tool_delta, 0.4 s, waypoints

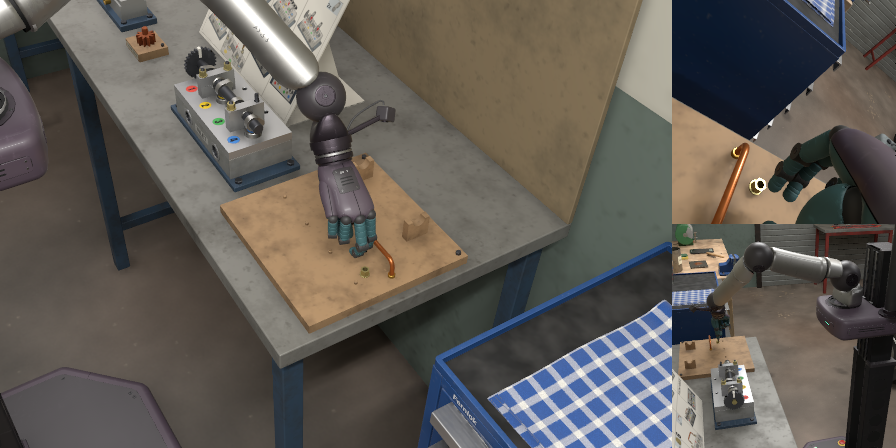R 57 915 933, -1 100 0, 40 0 -92, 23, tips 15 27 124, 24 65 126, 6 66 125, -10 40 66, -21 39 59. Base. Camera 971, 2 69 73, 100 -3 0

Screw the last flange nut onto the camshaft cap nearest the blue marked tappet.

R507531515501501493500t500500500i500499499m500500500r500500500l500500500 B500500500
